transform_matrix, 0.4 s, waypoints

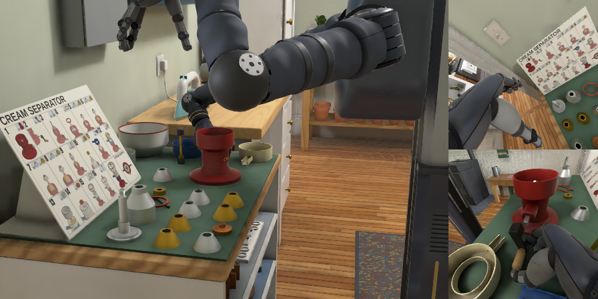R 462 -315 30, -65 4 -76, 5 100 0, 30, tips 15 15 124, 15 75 125, 6 45 63, -10 43 56, -22 42 51. L 486 273 420, 0 1 -100, -100 0 0, 96, tips 15 12 123, 21 -106 124, 4 -106 125, -13 -107 122, -28 -104 102. Base. Camera 156 1319 517, 18 -95 -27, -98 -19 0
right matrix: -0.762 0.052 -0.646 0.462 0.038 0.999 0.035 -0.315 0.647 0.002 -0.763 0.030; gripper: 0.030; thumb: 0.015 0.015 0.124; index: 0.015 0.075 0.125; middle: 0.006 0.045 0.063; ring: -0.010 0.043 0.056; little: -0.022 0.042 0.051
left matrix: 0.001 -1.000 -0.002 0.486 -1.000 -0.001 0.005 0.273 -0.005 0.002 -1.000 0.420; gripper: 0.096; thumb: 0.015 0.012 0.123; index: 0.021 -0.106 0.124; middle: 0.004 -0.106 0.125; ring: -0.013 -0.107 0.122; little: -0.028 -0.104 0.102
base: 0.000 0.000 0.000

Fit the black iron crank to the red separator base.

right matrix: -0.769 0.043 -0.637 0.462 0.033 0.999 0.027 -0.313 0.638 0.000 -0.770 0.032; gripper: 0.015; thumb: 0.016 0.038 0.120; index: 0.018 0.051 0.119; middle: 0.006 0.044 0.063; little: -0.021 0.041 0.052
left matrix: 0.001 -1.000 -0.001 0.486 -1.000 -0.001 0.004 0.272 -0.004 0.001 -1.000 0.420
